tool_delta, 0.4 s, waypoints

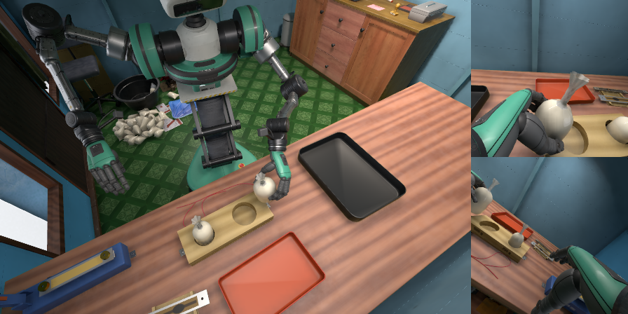R -402 584 369, 22 94 -27, 48 -34 -81, 96, tips 15 -12 123, 21 106 124, 4 106 125, -13 107 122, -28 104 102. L 66 650 347, -54 74 -41, -63 -3 78, 61, tips 14 -4 125, 21 -79 125, 4 -81 125, -12 -80 122, -28 -79 109. Base. Camera 796, -4 80 60, 100 5 0

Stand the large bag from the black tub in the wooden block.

R500500500i500500500r500500500 L549510560499526503485t503480499i500510499m500505499r500504500l500500500 B500500500
